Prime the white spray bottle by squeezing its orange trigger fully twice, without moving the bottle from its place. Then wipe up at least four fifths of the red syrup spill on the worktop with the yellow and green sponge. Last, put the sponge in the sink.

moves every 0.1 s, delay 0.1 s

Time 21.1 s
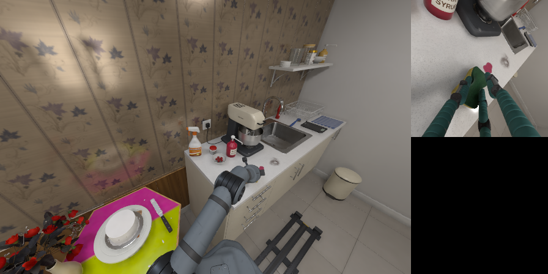C533 R580675412546563562537422551038e515598326

R502480502e499473508
R506478508500498500500
R511482513500496500500
R515485516499495501500
R518489520499493501500
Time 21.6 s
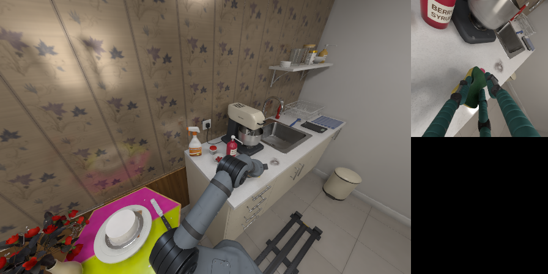C533 R585665417544563564535422552038e519582336

R521492524499491501500
R523495525498491501500
R524495524498491501500
R520495521499493501500
R516495516500495501500
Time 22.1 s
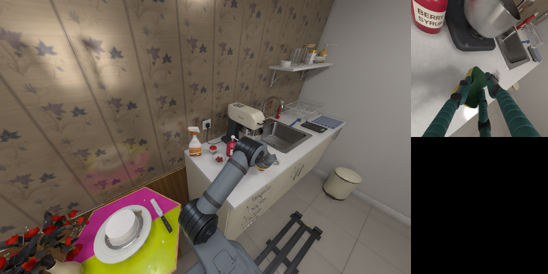C533 R596661429533566568528424559038e536576349

R509496510501496501500
hold
hold
hold
hold
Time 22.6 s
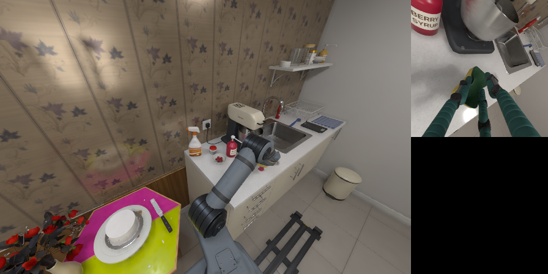C533 R599660432530565569527424560038e541575351

hold
Re502497501
R500500501e504493502
Re508491504
Re508491503
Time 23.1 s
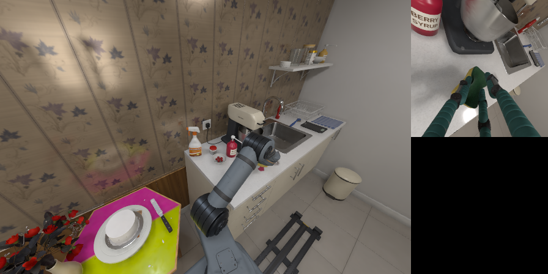C533 R599660432531565569527424560038e543573352

Re507492502
Re507494502
R500500500500500500500e508491502
Re509491502
Re510493502
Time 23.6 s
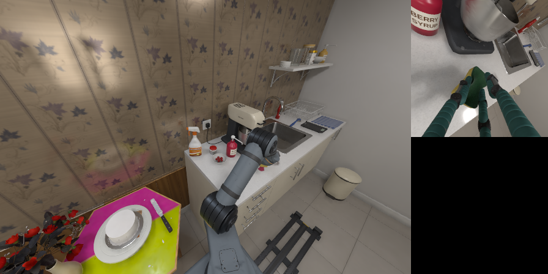C533 R599660432531565569527424560038e547569353

hold
Re508493500
Re510493501
Re510494500
Re509496500
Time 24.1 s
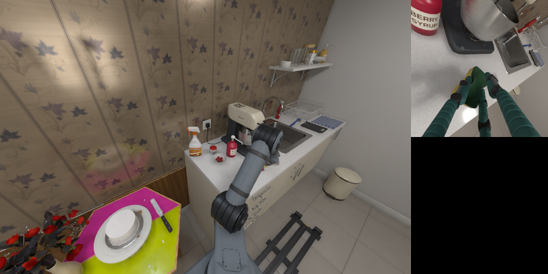C533 R599660432531565569527424560038e551566354

Re509496499
R499500501e509497499
Re509497498
hold
Re508498497
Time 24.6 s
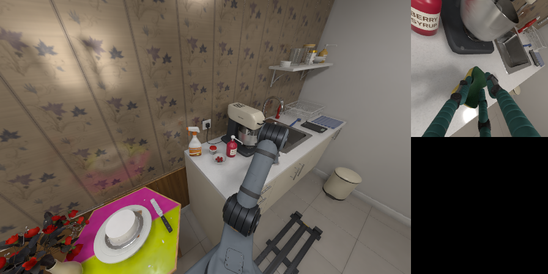C533 R599660432531565569527424560038e555564353

Re510499496
hold
Re508500495
hold
Re507502493
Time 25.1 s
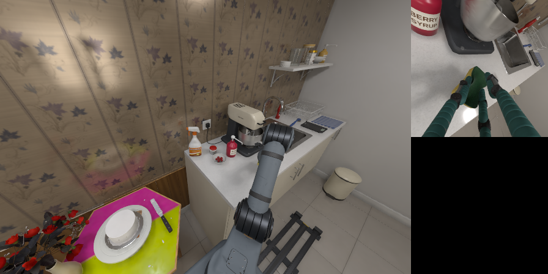C533 R599660432531565569527424560038e559564352

Re508503492
Re507503491
Re506503492
R499501500
R499510500501500500500
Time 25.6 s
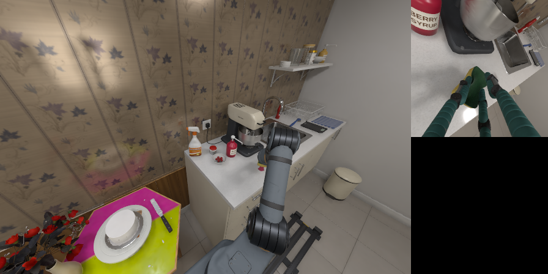C533 R599661432531565569527424560038e562566348

R499520501502500499500
R500525501503500499500
R500525500
R500523499
R500519500e505517505
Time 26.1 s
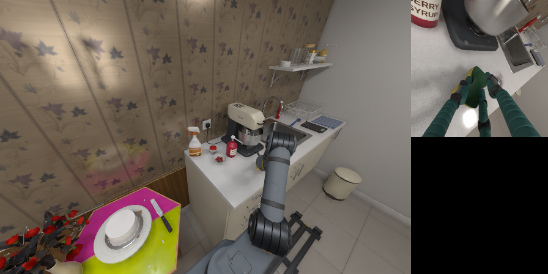C533 R599673432532563571526422557038e565574354

R500516500e504515503
R500512499e502510506
R500508498e502506503
R500506498e502504500
R503505498499500500500e502502501
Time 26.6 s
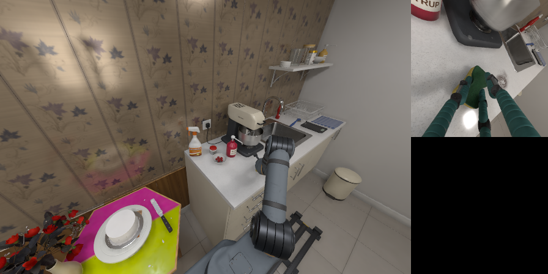C533 R599677432532562572525422557038e566578355

R504504500
R502504503
R501504504
R498503503
R495503502
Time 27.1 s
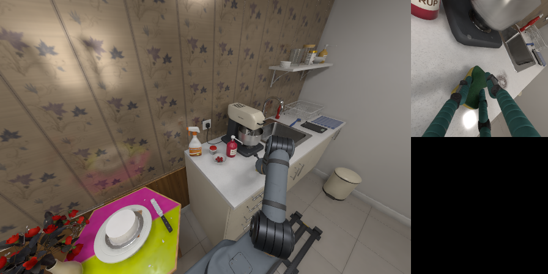C533 R600677434532562571525422557038e566579357

R493503500
R493504496
R495504493
R498504491
R503504492
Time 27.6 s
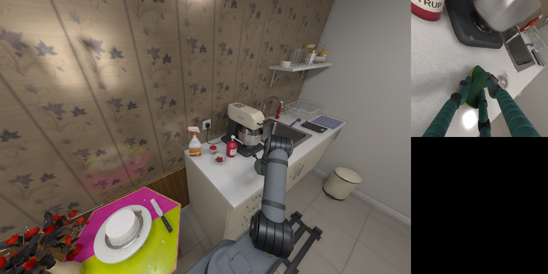C533 R598677431532562572525421557038e565578356

R508504495
R511504500499500501500
R512504505
R508503510
R502503513
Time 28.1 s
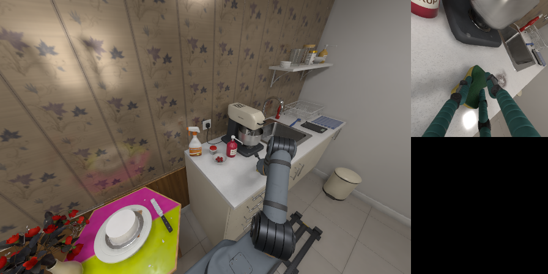C533 R602677433532562572525422557039e568579356

R493503511
R486503506
R483503497
R483503489
R489503483
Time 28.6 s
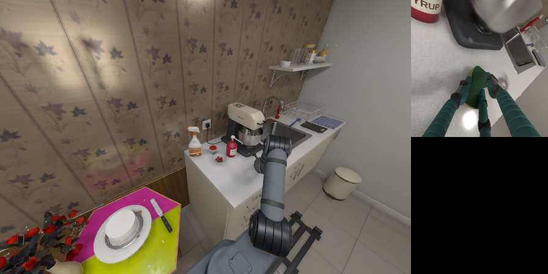C533 R596677434532562572525421557038e564578357

R499504480
R511504485
R519504493
R521504504
R518503513
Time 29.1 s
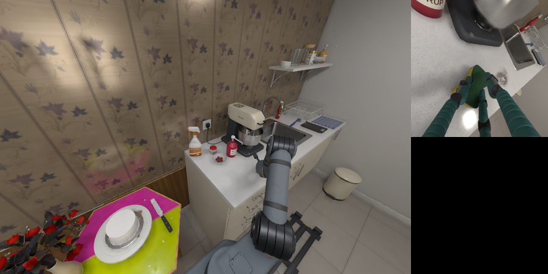C533 R601677430532562572525421557038e568578355

R509503519
R500501520
R498488514
R501475508
R513465509499500500500
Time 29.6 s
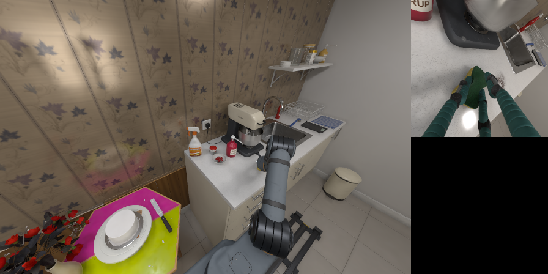C533 R603672436532563571526422557038e567576354

R524464514
R526475516499500501500
R523487514499500501500
R520492512499500500500e513517490
R522491510499501500500e515525488
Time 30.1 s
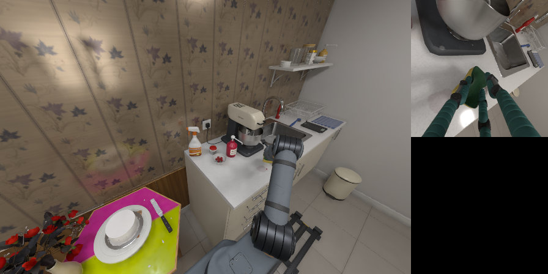C533 R615661444531565569526424560038e572578350

R523490510499500500500e515527493
R523490514499499501500e514523502
R516493514
hold
hold
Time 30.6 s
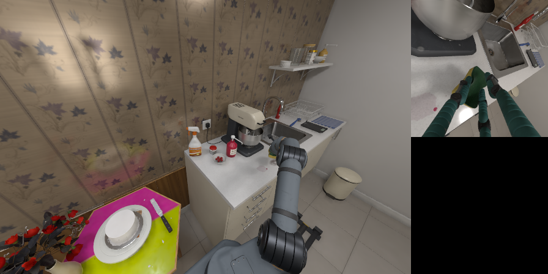C533 R625657449530567568527426561038e577587350

hold
hold
hold
B500499500
B500494500
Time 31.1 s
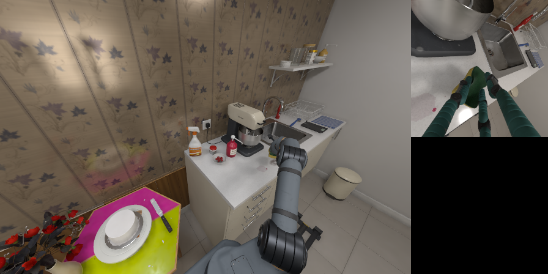C533 R625656449530567568527425561038e577587350

B500486500
B499478500
B499471500
B500465499
B500459499
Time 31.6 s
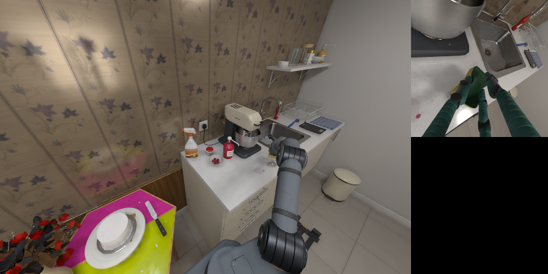C533 R625656449530566568527425561038e578587350

B500453500
B500447500
B500442499
B500438499
B500435500
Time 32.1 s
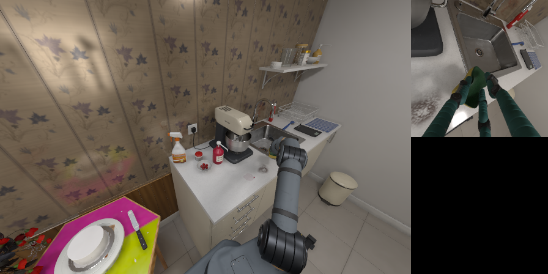C533 R625656449530567568527425561038e578587350

B500433500
B500430499
B500429499
B500428499
B500428499
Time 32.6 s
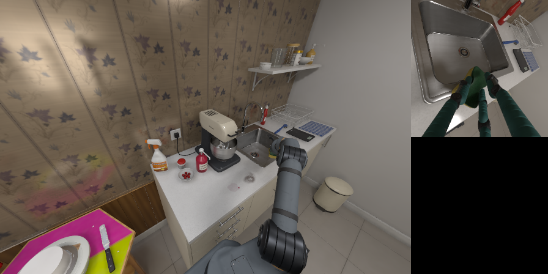C533 R625656449530567568527425561038e577587350

B500429500
B500431500
B500433499
B500436499
B500440499
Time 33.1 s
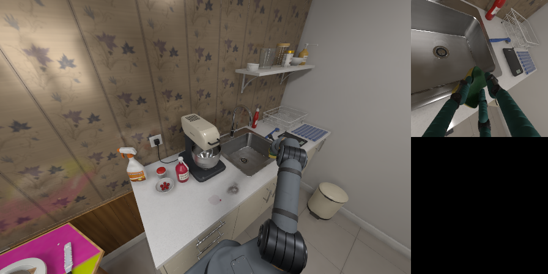C533 R625656449530567568527425561038e577587350

B500445500
B500450500
B500455500
B500461499
B501468499
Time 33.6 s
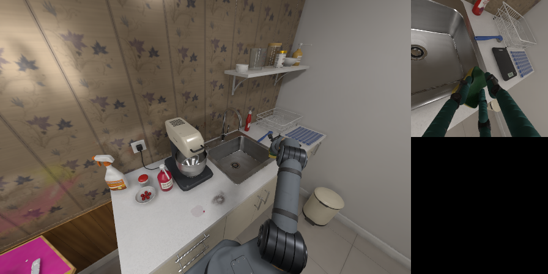C533 R625657449530567568527426561038e577587350

B501475500
B500482500
B499489500
hold
hold
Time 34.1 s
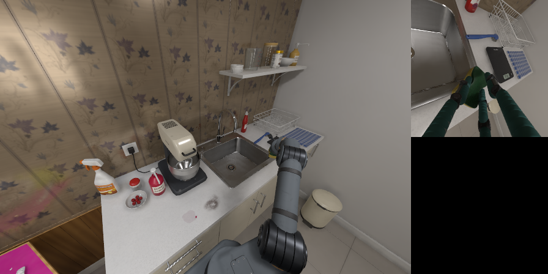C533 R625657449530567568527425561038e577587350

hold
hold
hold
hold
hold
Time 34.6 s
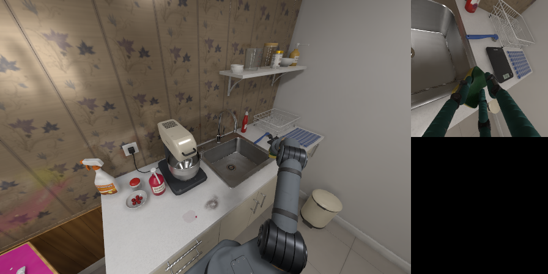C533 R625656449530567568527425561038e577587350

R497500501
R486501503
R472502507500499500500e483484510
R457503511500498500500
R450504513499498500500
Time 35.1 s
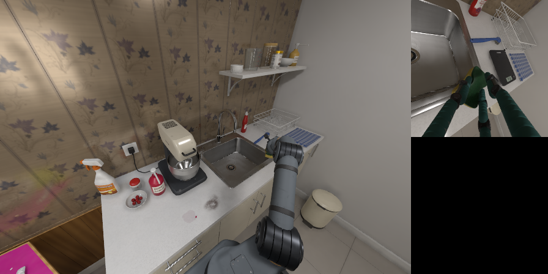C533 R614657452529566569526425561038e571581353

R446504513499498500500
R445504513499497500500
R445505513499497500500
R447505512499498500500
R446509513499497500500
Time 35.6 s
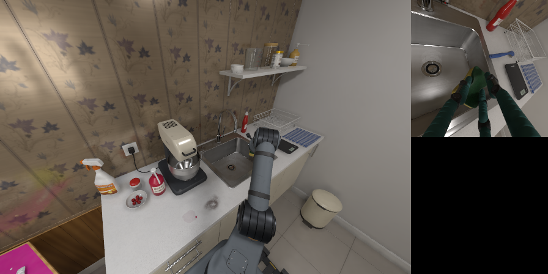C533 R584660460525567570523426563038e550573365

R448514514499497500500
R453522515499496500500
R457529516499496499500
R465539515499496500500
R472546515499495500500
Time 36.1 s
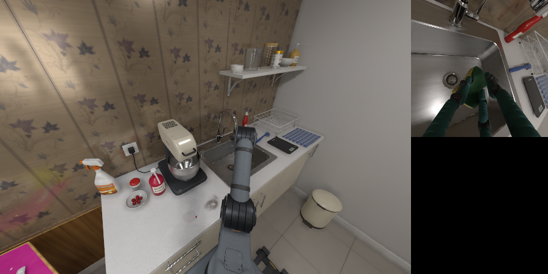C533 R560673468520568570518427566038e536581376

R484550514500496500500
R491553513500496500500
R497554511500497500500
R500554510500497500500
R503552509500497500500
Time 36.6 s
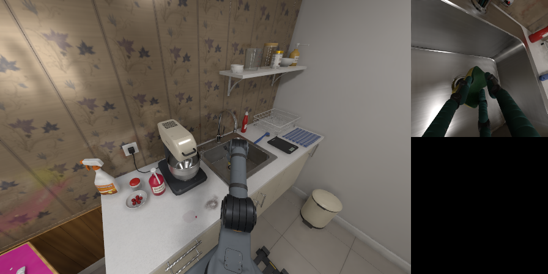C533 R555702475516569570514428568038e536606384

R503547509
R502537507501499500500
R501525504501499500500
R502512501
R502504500
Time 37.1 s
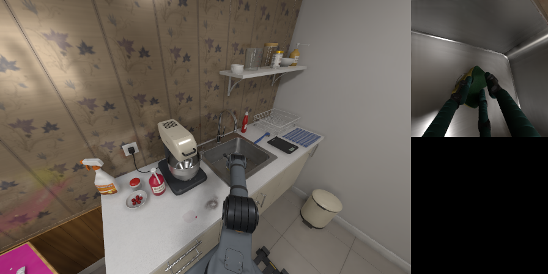C533 R556719478514569571513428568038e537627384

hold
hold
R501500500500500500540
R501498500500500500540
R501498500499500500540
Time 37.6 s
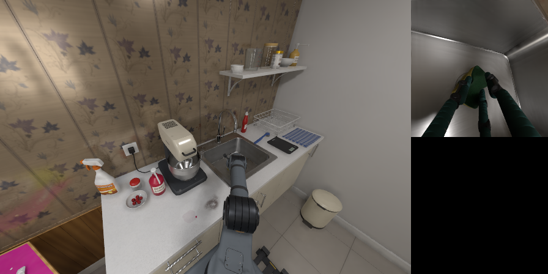C533 R556718478514569571513427568046e537627384

R501498500499500500540
R501497500500500500538
hold
hold
R500497500
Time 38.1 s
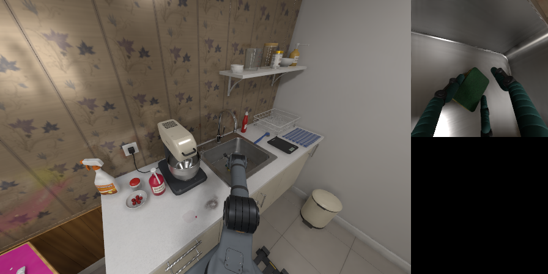C533 R556717478514569571513428568086e537625384

R500488497
R499477492501502500500
R498466487501503500500
R497460483501504500536
R497457481501505500500
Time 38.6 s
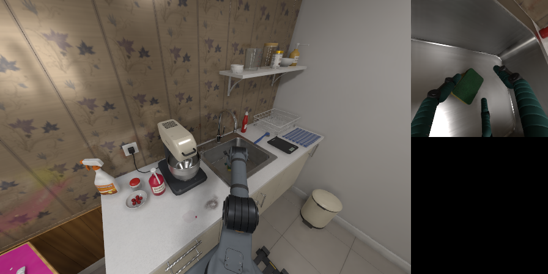C533 R555704473516568572515426566092e536607384

R497457479501506500500
R497458477501506499500
R496458476501506499500
R496458475501507499500
R496459475501506500500
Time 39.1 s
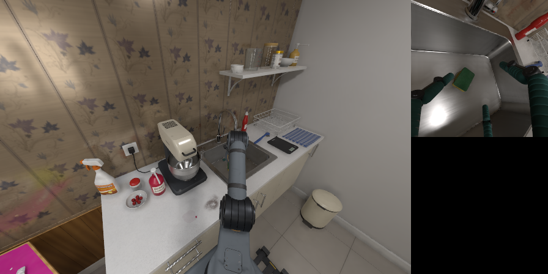C533 R553680460525565572521424562128e530582377

R496461476500506500500
R497464477500505499500
R497471481500504499500
R498478486
R499488493
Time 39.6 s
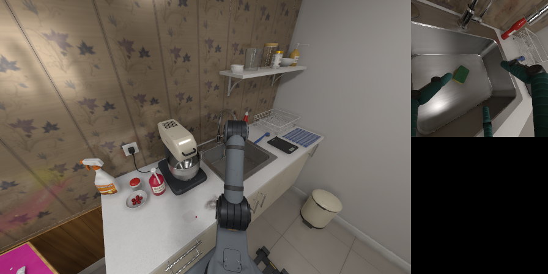C533 R551663449530564570525423559128e524565366

R500496498500501500500
hold
hold
R500500500
hold
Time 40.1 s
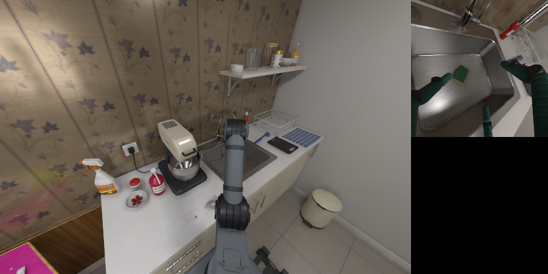C533 R551662449531564570526423559128e524565365

hold
hold
hold
hold
hold
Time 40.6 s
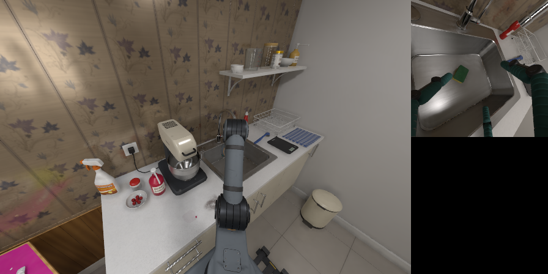C533 R551662449531564570526423559128e524565365

hold
hold
hold
hold
hold
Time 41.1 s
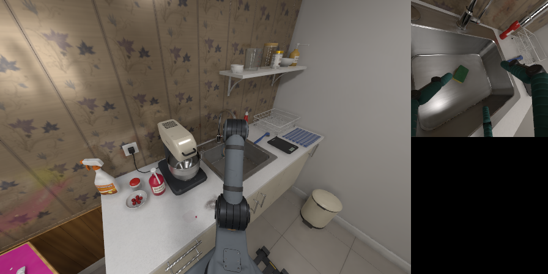C533 R551662449531564570526423559128e524565365

done
